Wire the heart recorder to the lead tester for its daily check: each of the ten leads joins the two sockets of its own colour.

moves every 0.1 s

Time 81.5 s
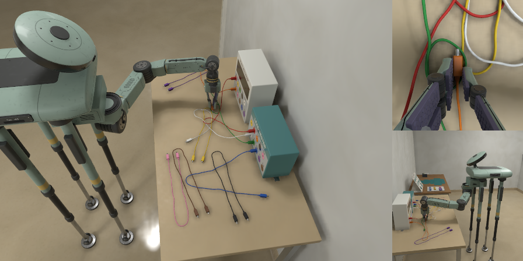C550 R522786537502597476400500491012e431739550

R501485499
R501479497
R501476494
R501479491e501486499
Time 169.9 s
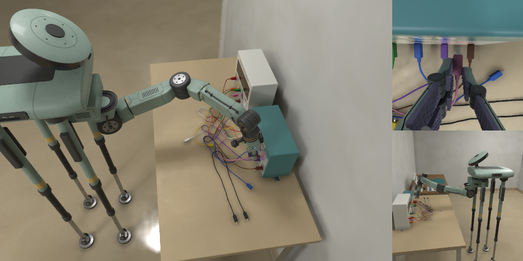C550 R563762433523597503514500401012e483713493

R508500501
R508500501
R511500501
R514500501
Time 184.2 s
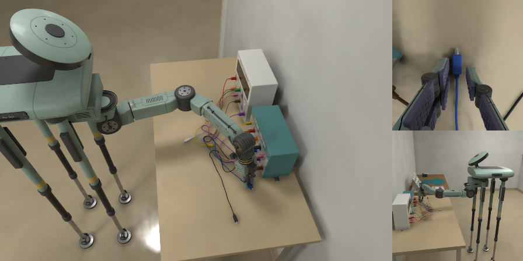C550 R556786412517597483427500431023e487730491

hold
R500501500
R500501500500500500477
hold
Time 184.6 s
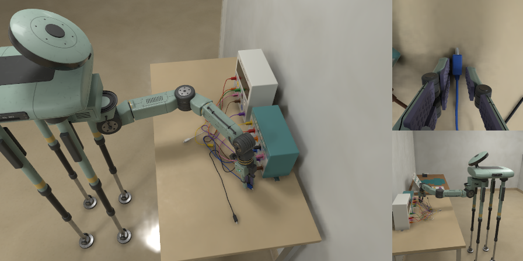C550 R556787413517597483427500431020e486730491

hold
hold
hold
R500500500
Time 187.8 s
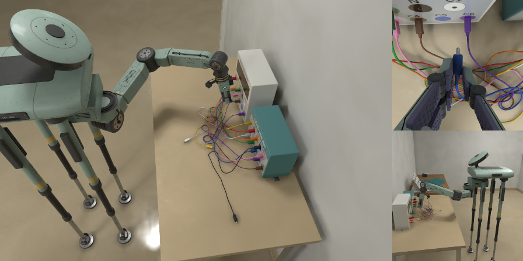C550 R539759518523597502510500400012e441717544

R517546518501496499500e507522501
R517540511500498499500e511519498
R515527505500499500500e511514496
R511515501
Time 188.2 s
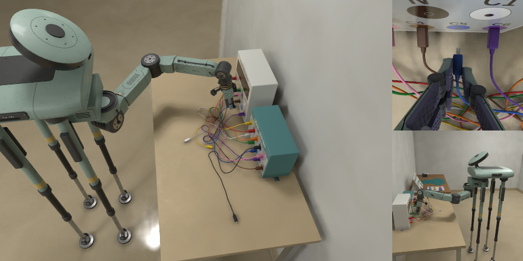C550 R546776524523597503514500401012e444725544

R506506500
R502501500
hold
hold
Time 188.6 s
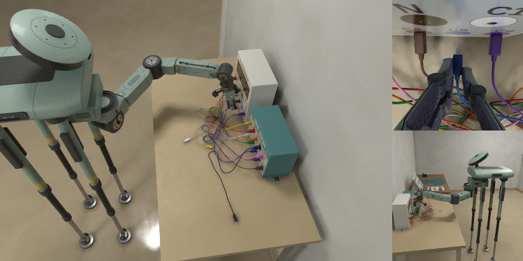C550 R548777524523597503514500401012e446726543

R506499501
R511499501
R511500501
R509500501500500499500
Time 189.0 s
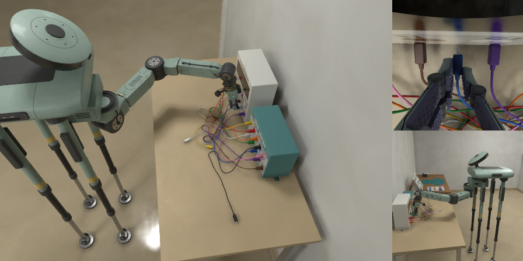C550 R551777525523597503514500401012e449726541

R508500502
R508500501
R511500501
R514500501
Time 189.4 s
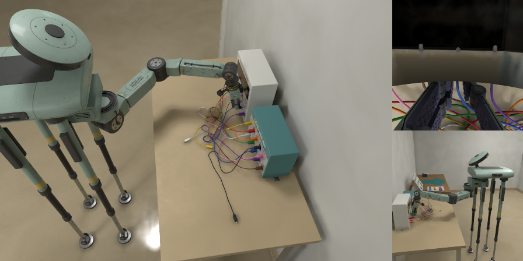C550 R554777525522597503514500401012e451727540

R513500501
R510500501
hold
hold
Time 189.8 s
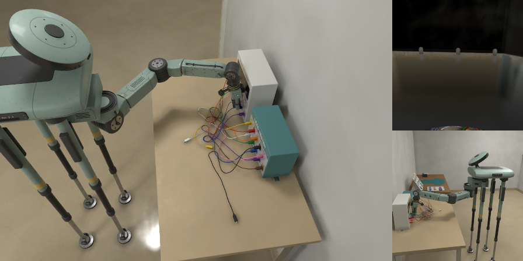C550 R555777525521598503514500401012e453727538

R504500500
R499501500
R497500499e491497506
hold
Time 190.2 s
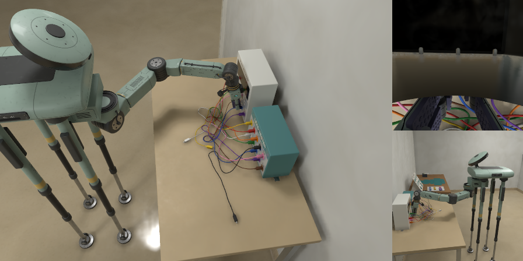C550 R555777525524597503514500401012e451727540

hold
hold
R500500500500500500500
hold
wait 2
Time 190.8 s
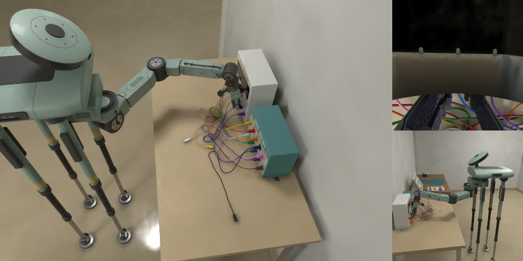C550 R555777525524597503514500401012e451726540

R499500500500500500510
R499500500500500500509
hold
hold
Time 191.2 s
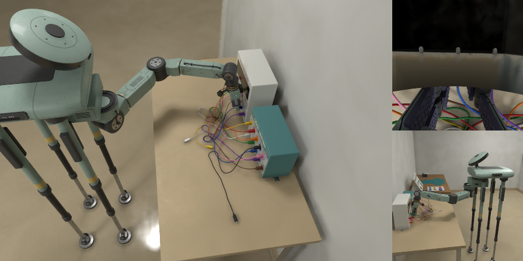C550 R554777525524597503514500401021e451726540

R499497500500501500513
R495490499500502501500
R488484497500507501500
R476483492500516500500
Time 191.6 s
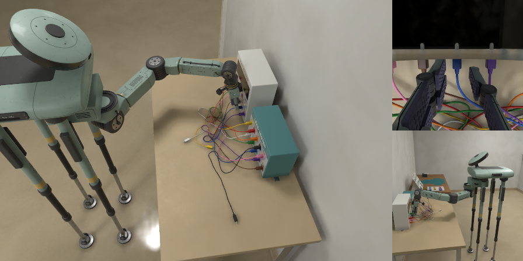C550 R552774525524597502510500400034e449725541

R467486487500526500500e472497516
R461489481500534500500e471501516
R460491477500539500500e473504514
R462495476500541501500e477507511
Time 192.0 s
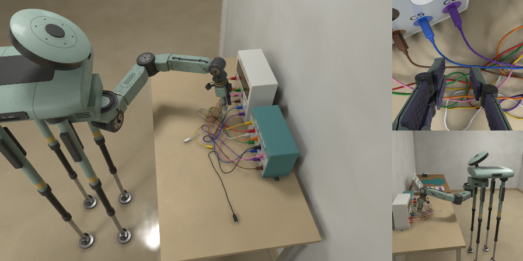C550 R536768517523597492465501406034e437725548

R463497475499542501500e483509508
R464499474499543501500e487510506
R465499474500543501500e492511504
R466500473500544501500e494509503
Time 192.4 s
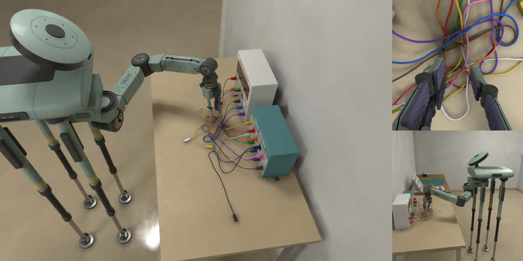C550 R521767507514597481417501444034e431729551

R468502473499543501500
R469504472499543501500
R469505471500543501500e507511498
R470506472500543501500e507508498
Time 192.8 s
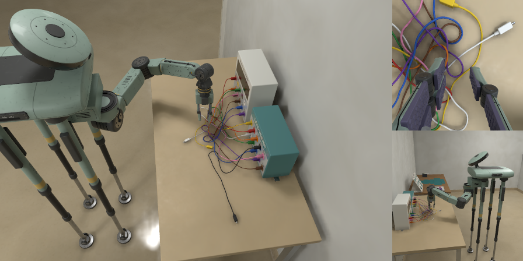C550 R509768497502597476400501496034e431733551

R471507472500543501500e506495498
R471509472500543501500e509490496
R474510474500542501500e507484497
R478511478499536500500e509488495
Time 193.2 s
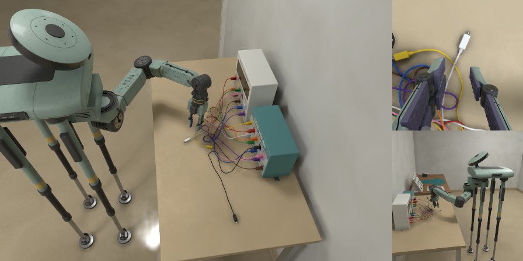C550 R495772484485597482421500561034e434730549

R483511483499529500500e509498496
R490512489499518501500e508506497
R495510494500510501500
R498505497500504500500
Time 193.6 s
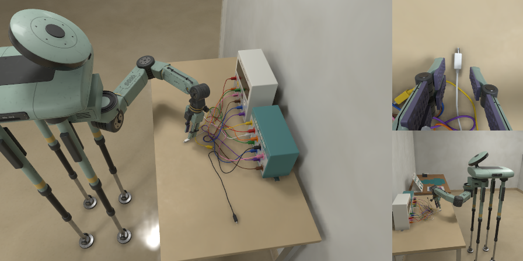C550 R490777479480597486443500582034e437730548

hold
hold
hold
R500510500500501500495
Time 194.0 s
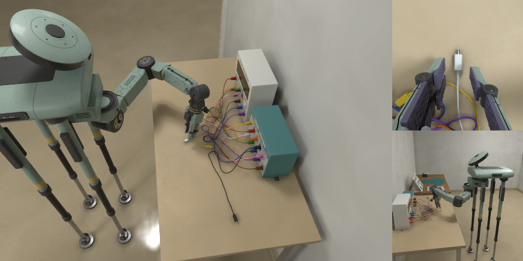C550 R490777478480597486444500583034e437731548

R500519500500503500500
R500521500
R500516500
R500511500
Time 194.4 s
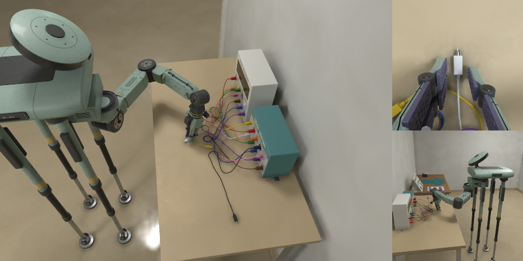C550 R490785478480597487446500584029e438735548

R500507500
R500504501
hold
hold
hold
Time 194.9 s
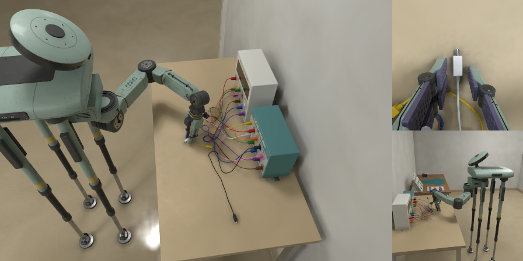C550 R490787478480597487446500584029e437737548

R500501500500500500471
hold
hold
hold
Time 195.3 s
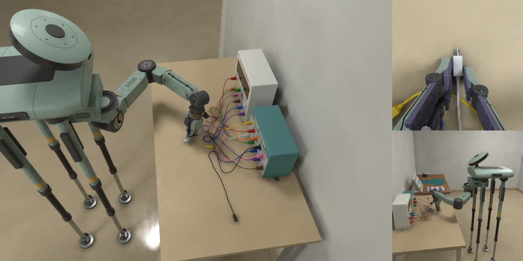C550 R490787479480597487446501584013e437737548

R500500500
hold
hold
hold
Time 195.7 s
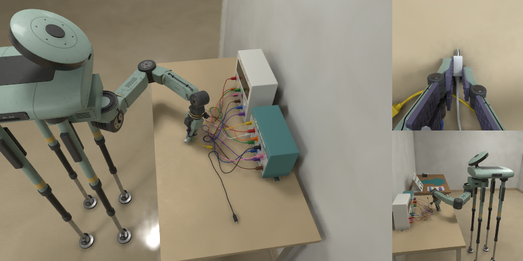C550 R490787479480597487446500584012e437737548

hold
hold
R501491500
R502481502500499500500e501487499
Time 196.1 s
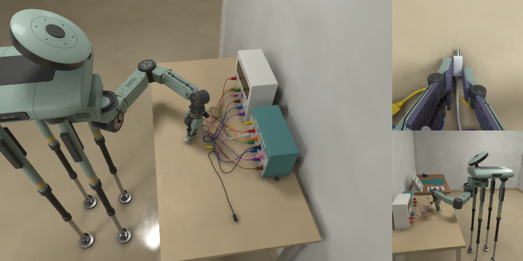C550 R491784479480597487446500584012e437736548

R506472507500493500500e497482501
R512468513500484500500e495481501
R516470518500471501500e490483503
R517476520500462501500e484483505
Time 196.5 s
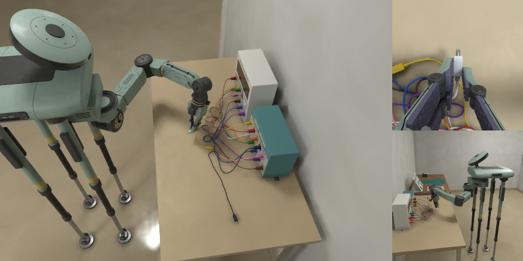C550 R496772485484597481423500563012e435728549

R518481520500457500500e482484505
R519485520500455499500e480484505
R519487519500455500500e484485503
R519489518500456500500e485485502
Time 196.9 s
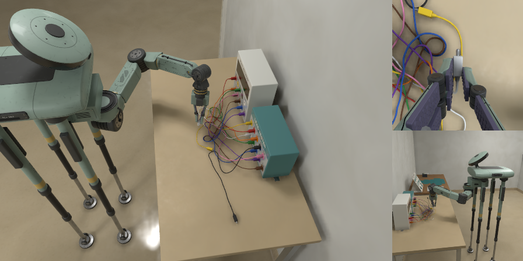C550 R504765493499597475400499503012e427722551

R520490518500455500500e486483501
R520491518500455500500e490482499
R521492519501454500500e491480498
R522493518501455500500e495479496
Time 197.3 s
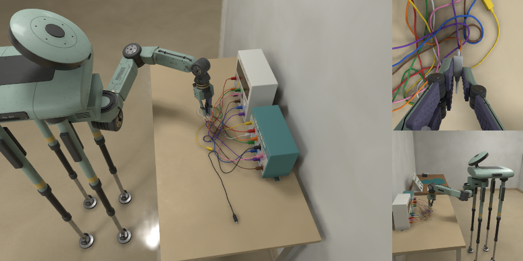C550 R513762501514597481420500440012e423714551

R524493518500455499500e501478493
R525495518500456499500e505478491
R528496519500456500500e514489492
R531497519500457500500e522497492
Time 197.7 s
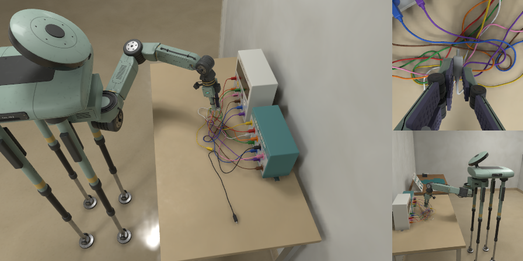C550 R524759509523597493473499404012e426706547

R537499519501459500500e528497489
R540502520501465500500e535506488
R542505518501478499500e537513488
R540509515e534514488
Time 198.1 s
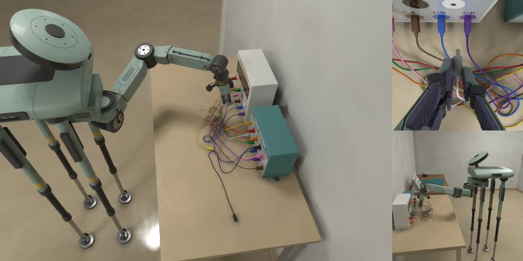C550 R541761516523597503514500401012e439709543

R532507509e525509489
R520504504500500499500e517505492
R510502502
hold
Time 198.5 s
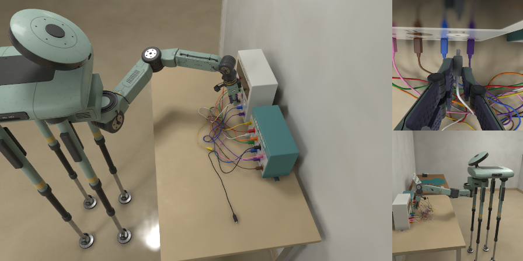C550 R549762518524597503515500401012e447711539

hold
hold
R505500501
R510500502
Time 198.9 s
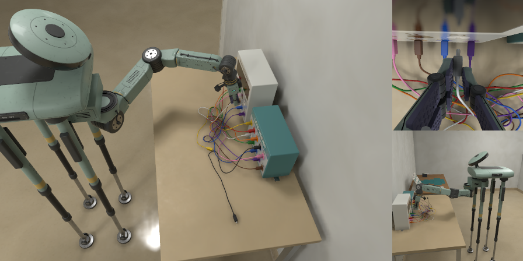C550 R550762518524597503514500401012e448712539

R511501502
R510500501
R508500501
R508500500
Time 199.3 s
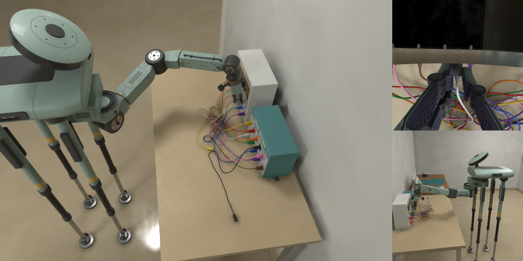C550 R554762519524597503514500401012e452713536

R510500501
R513500502
R512501501
R511501501501500498500
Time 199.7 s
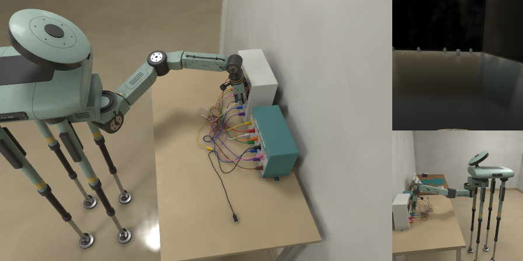C550 R556762519522598503515500401012e455713534

hold
R509501501
R504501501
R500501500e491497506
